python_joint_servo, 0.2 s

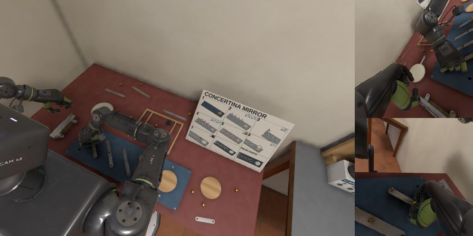R joints 63 -9 -91 81 94 -65 -50, 235 201 17, -6 -4 -100, -71 71 1, 5, tips 17 31 106, 19 58 108, 7 44 67, -10 41 59, -22 41 54. L joints 111 115 -107 135 95 -61 -16, 293 360 159, 1 0 -100, -82 57 -1, 10, tips 18 -29 106, 18 -65 108, 6 -44 74, -10 -41 66, -21 -39 59. Torso joints 457. Base. Camera 77 -300 838, 52 18 -84, 41 -91 6
right.servo_j([1.098, -0.156, -1.592, 1.419, 1.640, -1.141, -0.874])
right.gripper.move(0.005)
right.move_thumb(0.017, 0.031, 0.106)
right.move_index(0.019, 0.058, 0.108)
right.move_middle(0.007, 0.044, 0.067)
right.move_ring(-0.010, 0.041, 0.059)
right.move_little(-0.022, 0.041, 0.054)
left.servo_j([1.940, 2.002, -1.873, 2.350, 1.654, -1.066, -0.280])
left.gripper.move(0.010)
left.move_thumb(0.018, -0.029, 0.106)
left.move_index(0.018, -0.065, 0.108)
left.move_middle(0.006, -0.044, 0.074)
left.move_ring(-0.010, -0.041, 0.066)
left.move_little(-0.021, -0.039, 0.059)
torso.move(0.457)
base.move(0.000, 0.000, 0.000)

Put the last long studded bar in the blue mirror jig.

right.servo_j([1.095, -0.157, -1.593, 1.414, 1.638, -1.139, -0.879])
right.gripper.move(0.002)
right.move_thumb(0.016, 0.032, 0.105)
right.move_index(0.019, 0.054, 0.107)
right.move_ring(-0.010, 0.041, 0.060)
right.move_little(-0.021, 0.041, 0.054)
left.gripper.move(0.011)
left.move_index(0.017, -0.065, 0.108)
left.move_ring(-0.010, -0.041, 0.065)
